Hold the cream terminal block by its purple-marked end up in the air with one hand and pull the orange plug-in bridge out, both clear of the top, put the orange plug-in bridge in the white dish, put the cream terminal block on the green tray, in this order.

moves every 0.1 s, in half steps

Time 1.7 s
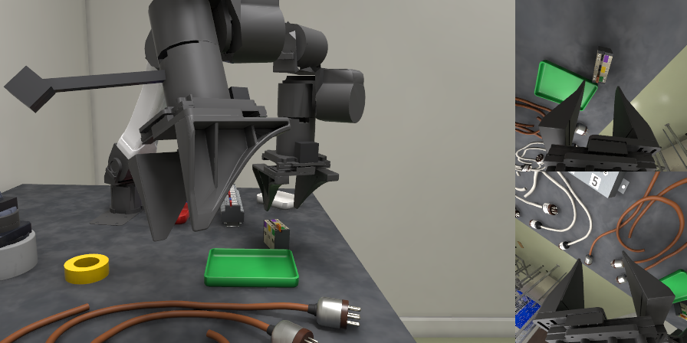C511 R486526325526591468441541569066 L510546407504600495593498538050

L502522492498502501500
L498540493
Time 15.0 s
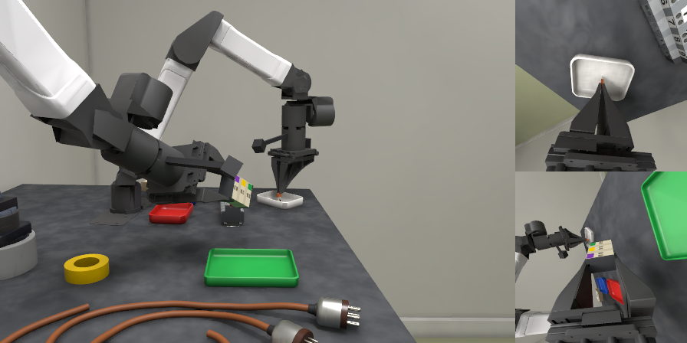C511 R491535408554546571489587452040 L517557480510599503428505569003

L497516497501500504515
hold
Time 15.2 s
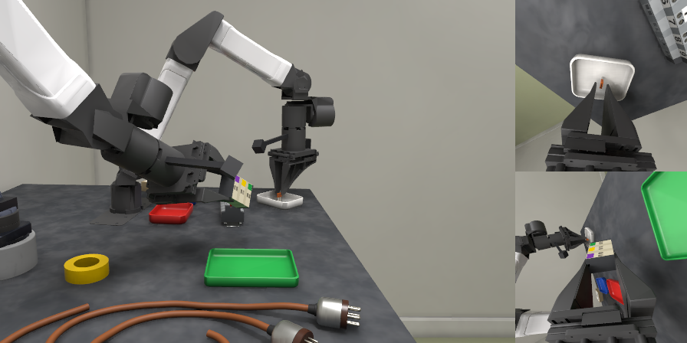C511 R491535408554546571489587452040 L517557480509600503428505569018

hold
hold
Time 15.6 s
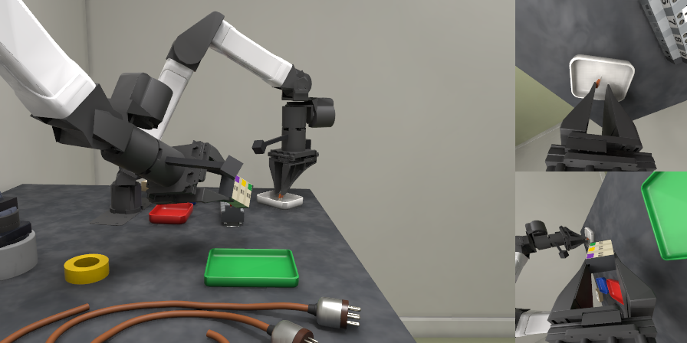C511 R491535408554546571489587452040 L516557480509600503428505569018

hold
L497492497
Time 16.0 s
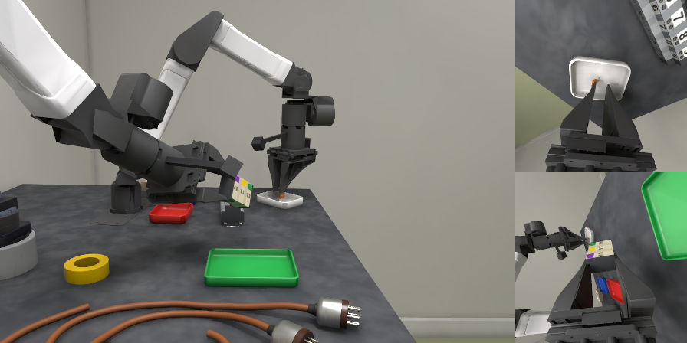C511 R491535408554546571489587452040 L515555479506600502427503569018

L493412463491496502528
L487410431481494501500
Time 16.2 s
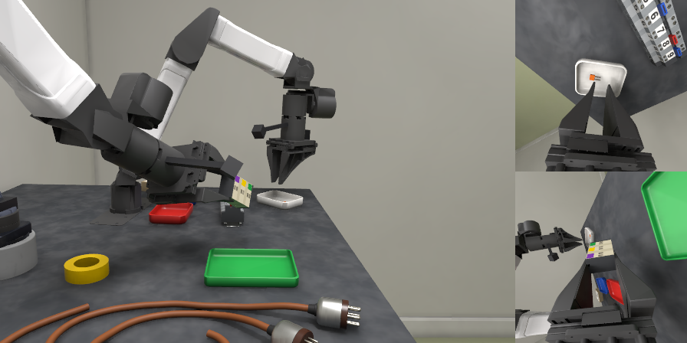C511 R491535408554546571489587452040 L514548475504600498426504567032

L476420405475490502500
L470436389468488504500
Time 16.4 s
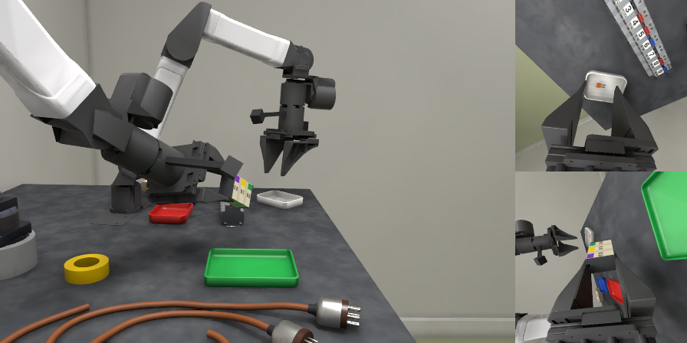C511 R491535408554546571489587452040 L511542466502599489424509564046

L467444386466488506500
L461452385465488510500
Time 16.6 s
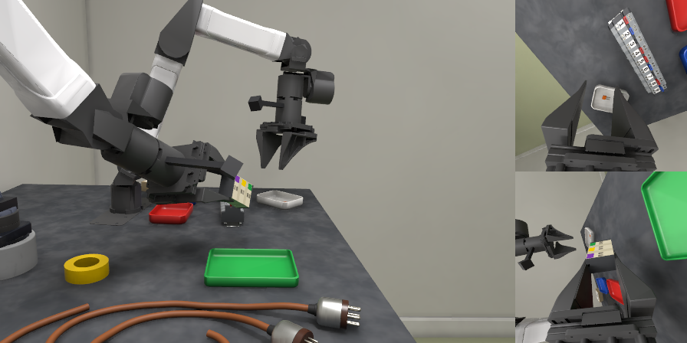C511 R491535408554546571489587452040 L509537456501598478421514560046

L458456382464488512500
L457456378464488512500
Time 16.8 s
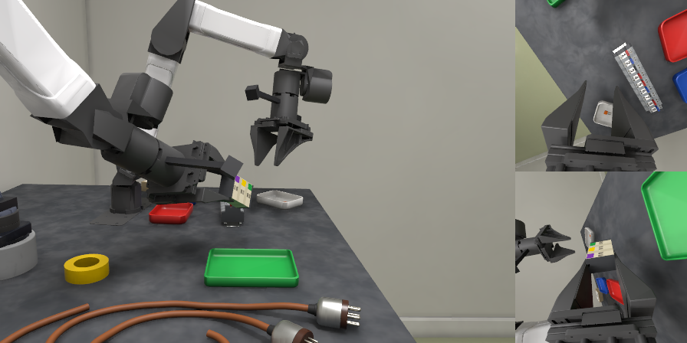C511 R491535408554546571489587452040 L506534445498595467419518555046

L456458380464488512500
L458470382467490510500
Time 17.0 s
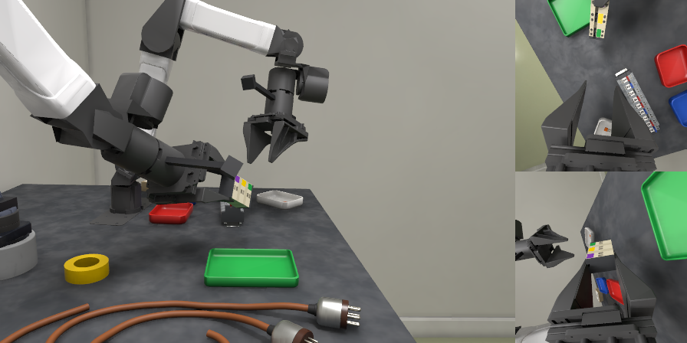C511 R491535408554546571489587452040 L502530434496590457416521550046

L463486392471492507500
L473504419482494506500
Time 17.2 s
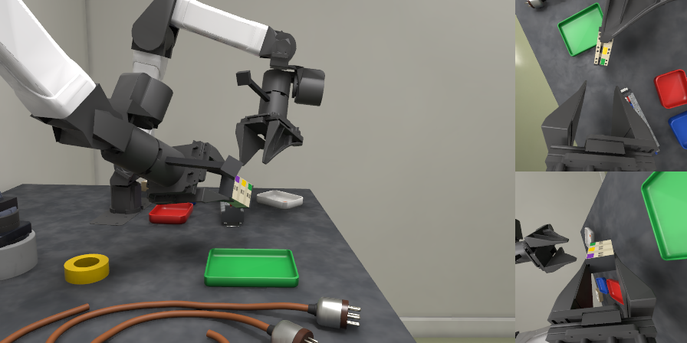C511 R491535408554546571489587452040 L499530424495586449414523546046

L482512448
L489510470496498501500
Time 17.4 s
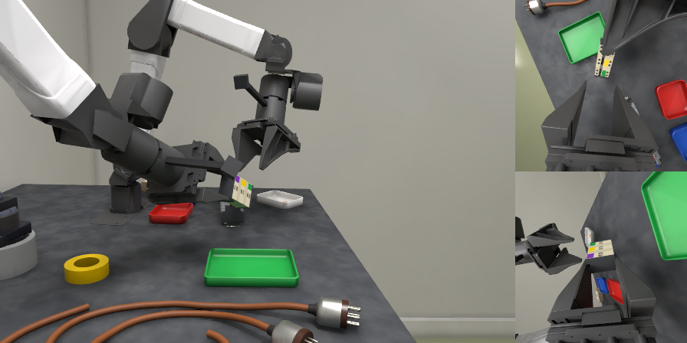C511 R491535408554546571489587452040 L498532420495585448414522545046

L493502486
hold
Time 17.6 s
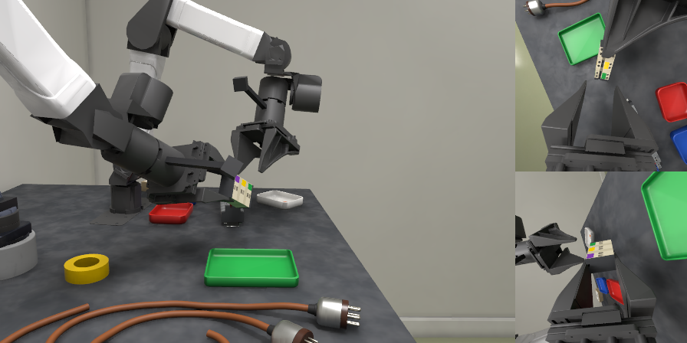C511 R491535408554546571489587452040 L498532420495585448413522545046

hold
L491508485494500499500
L487520476
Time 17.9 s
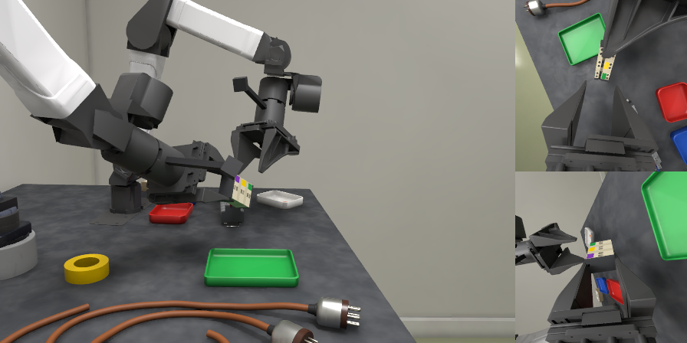C511 R491535408554546571489587452040 L497533419495585447413523545046

L486532467494500500500
L488532464
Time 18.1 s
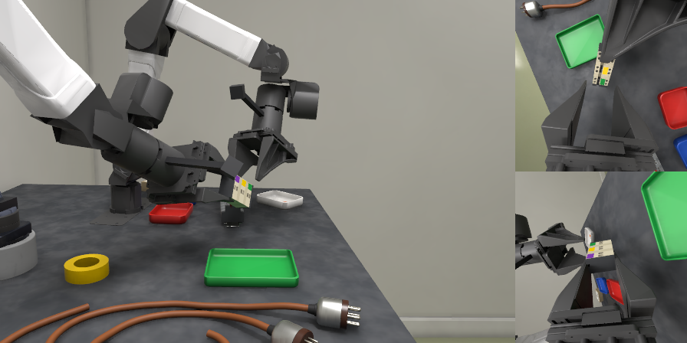C511 R491535408554546571489587452040 L496536416494584446413523545046

L491528469
L494520476
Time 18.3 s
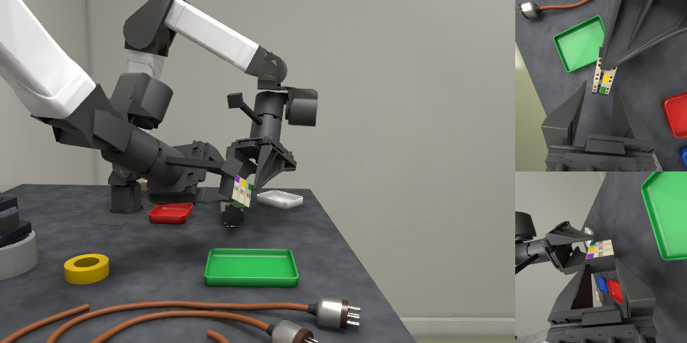C511 R491535408554546571489587452040 L496539414495584446413523544046

L496510484
hold
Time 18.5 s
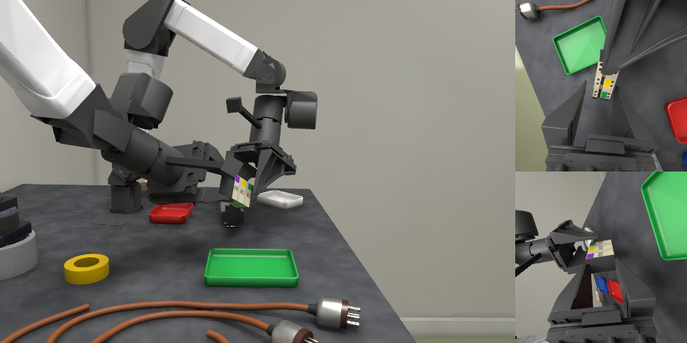C511 R491535408554546571489587452040 L496540412495584446414524544046

hold
L495502495498500501460
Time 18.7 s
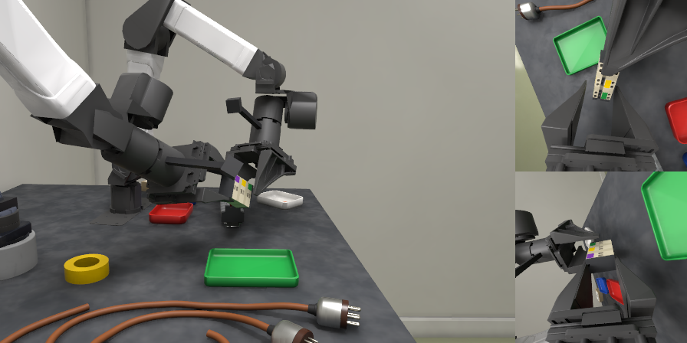C511 R491535408554546571489587452040 L496540412495584446414524544046

L495502495498500501460
L495500497498500501461
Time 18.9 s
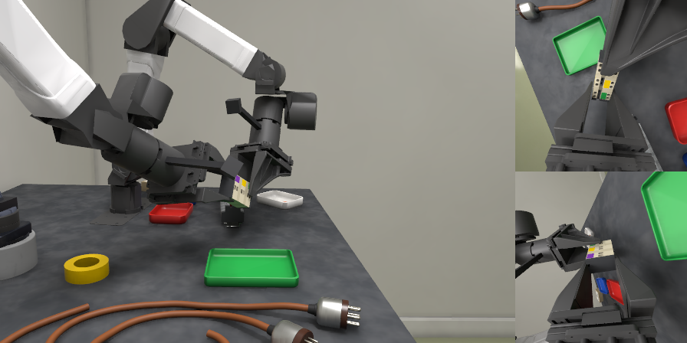C511 R492535408554546570489587452040 L495541412495584445414524544025

R504490507505498497500
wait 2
R504490507505498497521
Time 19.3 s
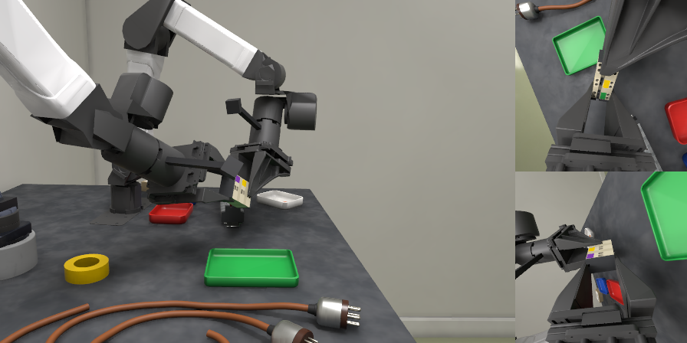C511 R492535408554546571489587452040 L495541412495584445414524544024

hold
hold
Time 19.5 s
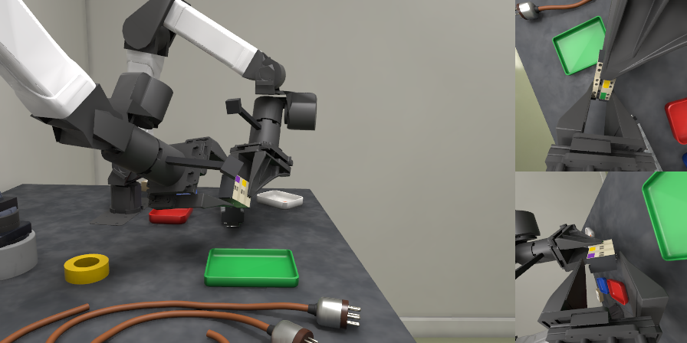C511 R492535408554546571489587452060 L495541412495584445414524544024

hold
R500490498
R491482485
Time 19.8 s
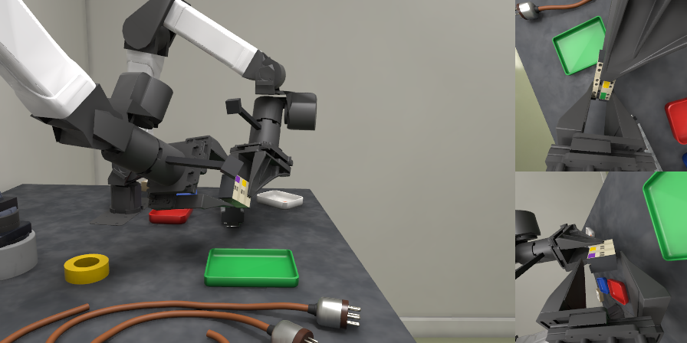C511 R492534408554545571489587452061 L495541412495584445414524544024

R478470464
R462456439
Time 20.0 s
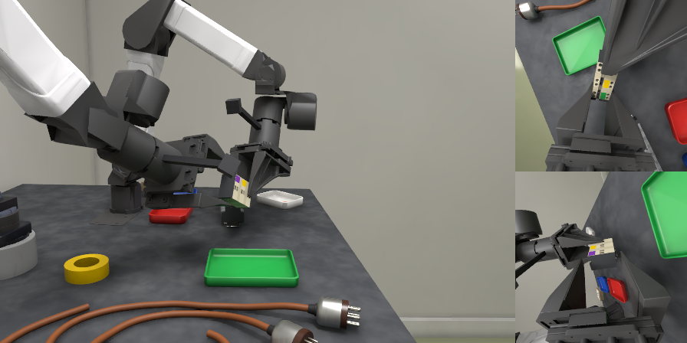C511 R490533406554545571490588453061 L495541412495584445414524544024

R459450417 L499500487502498500500
R463456400 L503502472513496499500
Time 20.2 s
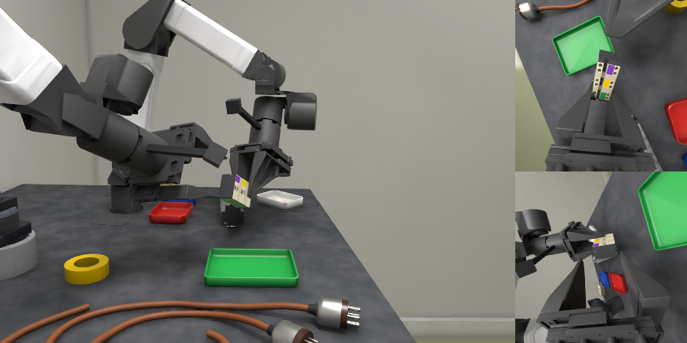C511 R486527399554543572490588454061 L496541412495584446413523544024

R470466389 L508504451530494497500
R478472385 L521502427546492491500
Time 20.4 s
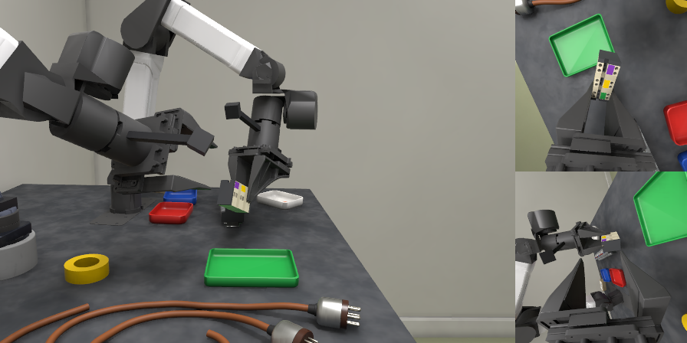C511 R484523389555542572491589455061 L495542408495588453413519545024

R480472382 L533502411554488489500
R481470380 L534508407558488490500
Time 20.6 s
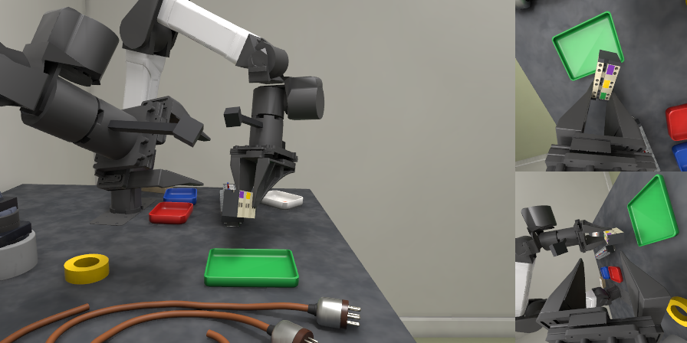C511 R483519378555542572491589455061 L498542400501595469412515545024

R482474390 L525518424551490494500
R486486416 L514526452532494496500
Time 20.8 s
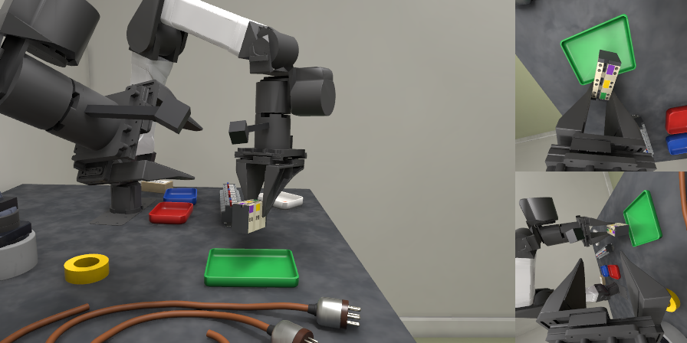C511 R482514368555542572491589455061 L502544392504599487410510543024

R489500444 L502526476516498500500
R491506471
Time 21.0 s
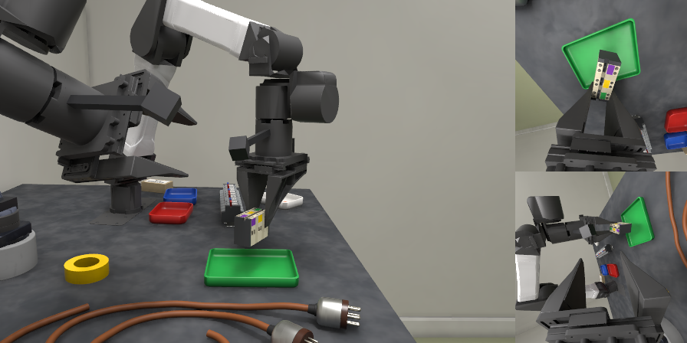C511 R481513362555543572491589455061 L502546390505600493410508543024

R495508488
L503500495
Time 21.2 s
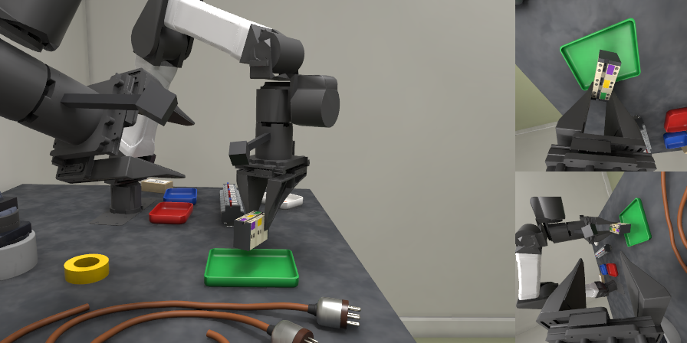C511 R481513361554543572491588454061 L502547390504600494410507543024

R497508497
hold
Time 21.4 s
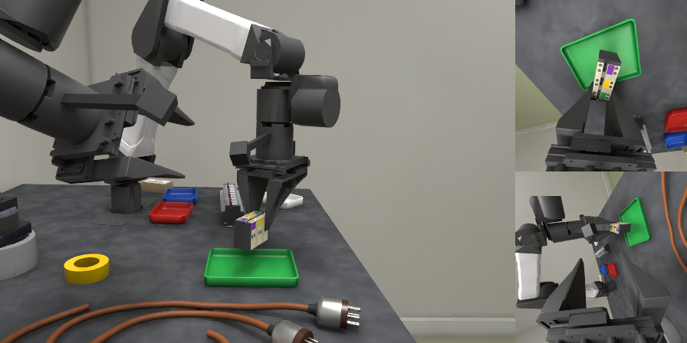C511 R481513361554543572491588454061 L502547390504600494410507543024

L501510496502498500500
L501526496
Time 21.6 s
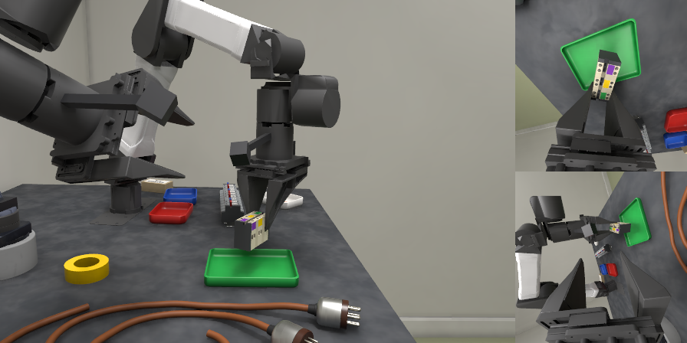C511 R481513361554543572491588454061 L502547390504600494410507543024

L501542494504498501500
L497556495
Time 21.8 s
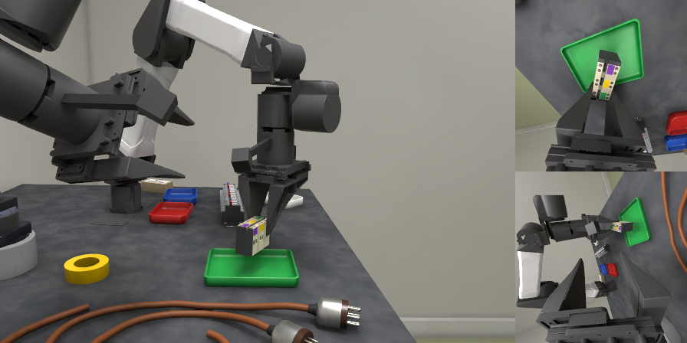C511 R481513361554543572491588454061 L503550389505600494410507543024

L497558497
L496546499
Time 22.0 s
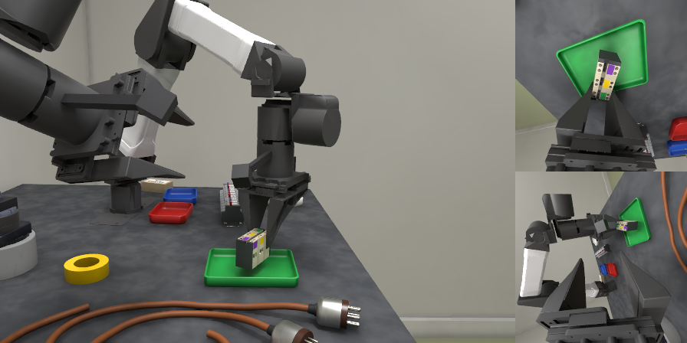C511 R481513361554543572491588454061 L503555389504600495410506543024

L498530500
L498518500
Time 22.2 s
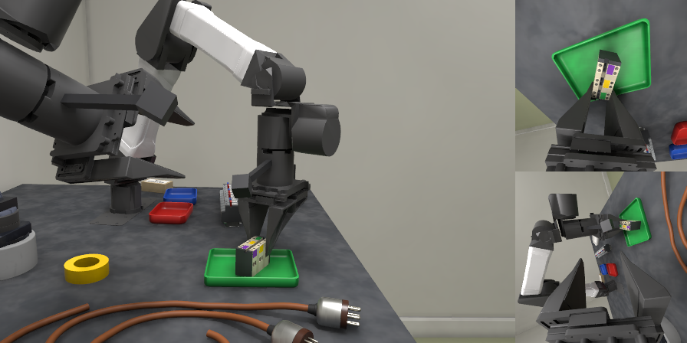C511 R481513361554543572491588454061 L503557389504600495410506543024

hold
hold
L496512501501498502522
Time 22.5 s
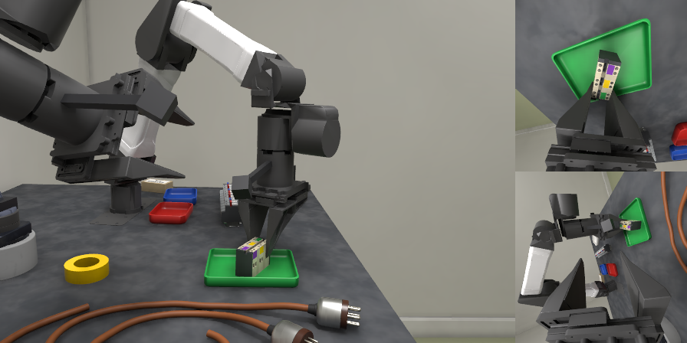C511 R481513361554543572491588454061 L503557389504600495410506543024

hold
hold
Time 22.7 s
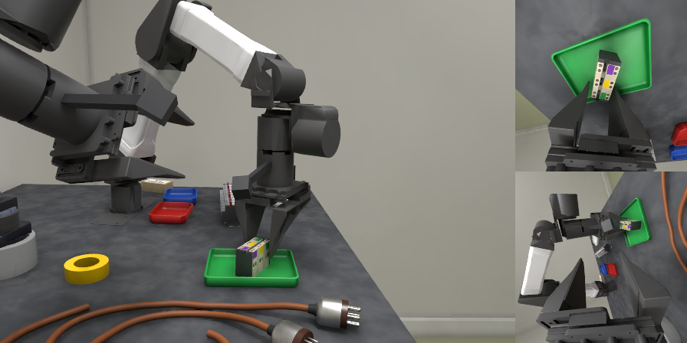C511 R481513361554543572491588454061 L503557389504600495410506542046

hold
L498502500
L498486500
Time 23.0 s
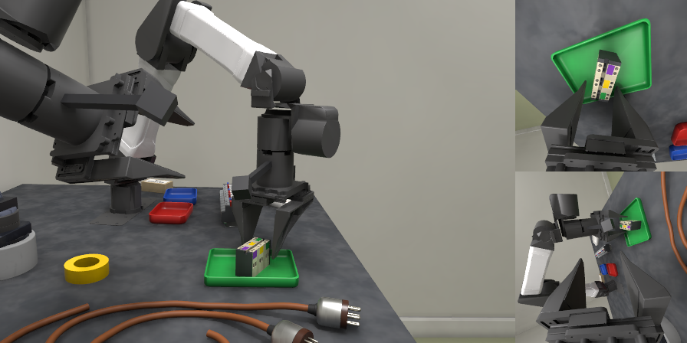C511 R481513361554543572491588454061 L503557389504600495410506542046

L498458500502500500524
L503422497
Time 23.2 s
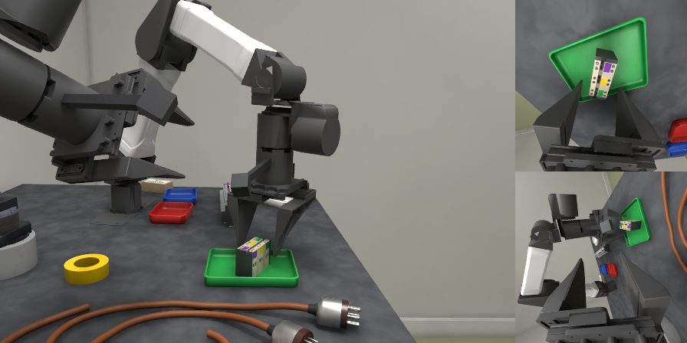C511 R481513361554543572491588454061 L502555389503600496410504543069

L505396495
L501380494
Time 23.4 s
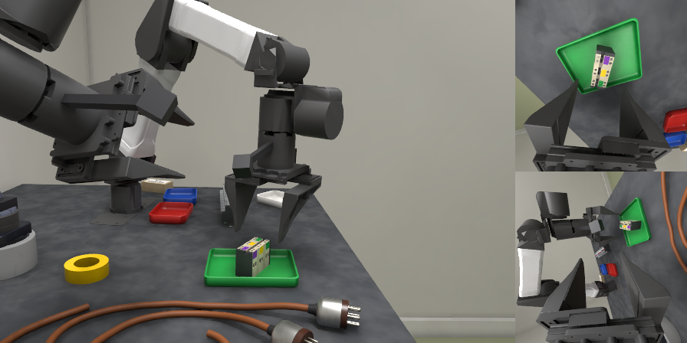C511 R481513361554543572491588454061 L502548389502600497410503543070

L500386494
L499408498
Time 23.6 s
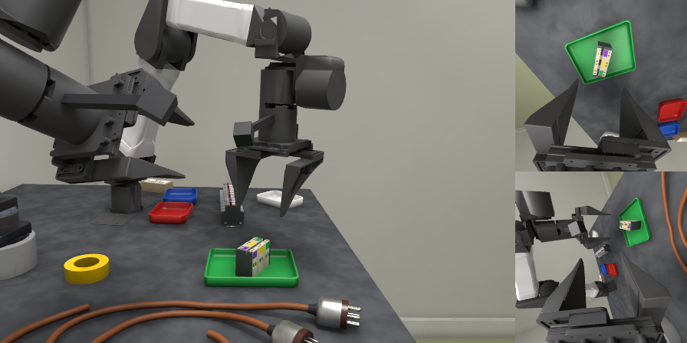C511 R481513361554543572491588454061 L502538389502600497410504543070

L500436500
L498464500
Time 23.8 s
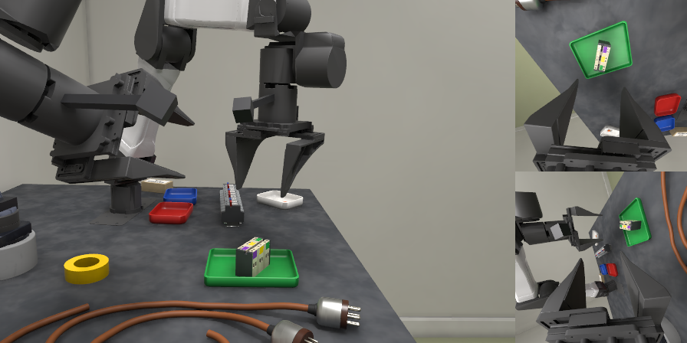C511 R481513361554543572491588454061 L502532389503600496410504543070

hold
hold
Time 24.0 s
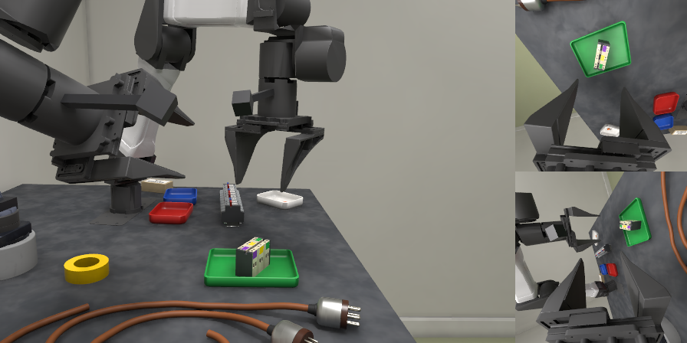C511 R481513361554543572491588454061 L502531389503600496410504543070

hold
hold
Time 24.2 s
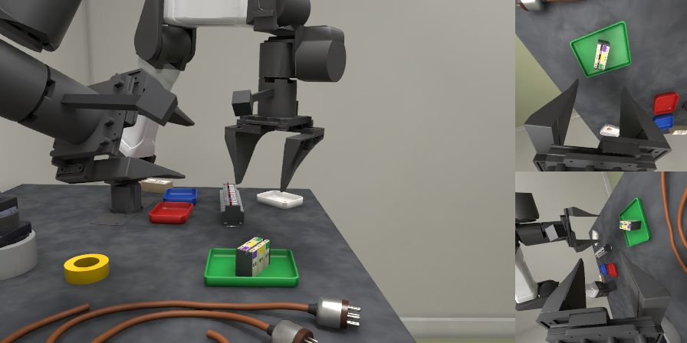C511 R481513361554543572491588454061 L502531389503600496410504543070

hold
hold
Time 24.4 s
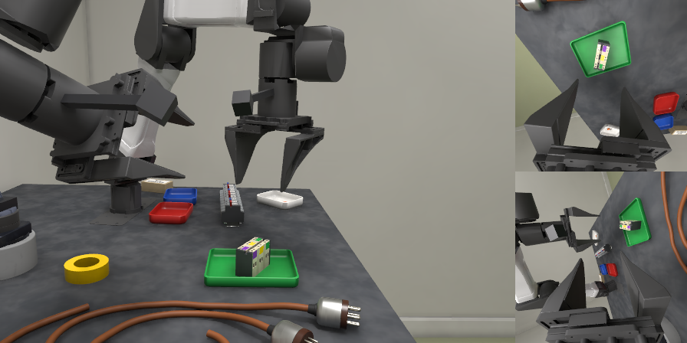C511 R481513361554543572491588454061 L502531389503600496410504543070

hold
hold
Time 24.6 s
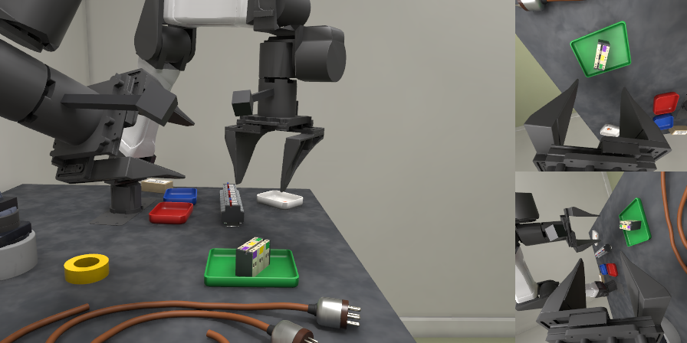C511 R481513361554543572491588454061 L502531389503600496410504543070

done
